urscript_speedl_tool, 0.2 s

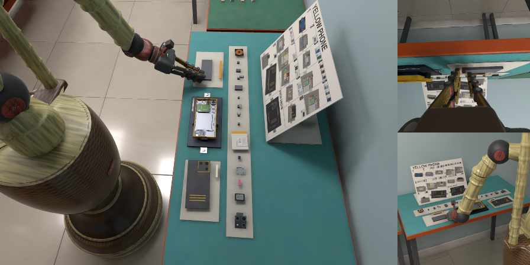R -25 801 732, 85 52 -6, 7 0 100, 18. Base. Camera 835, -3 86 50, 100 3 0

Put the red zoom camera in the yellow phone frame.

speedl(in_tool([-0.008, 0.001, -0.005, 0.00, 0.00, 0.00]), a=5)
rq_move(205)
set_base([0.000, 0.000, 0.00])
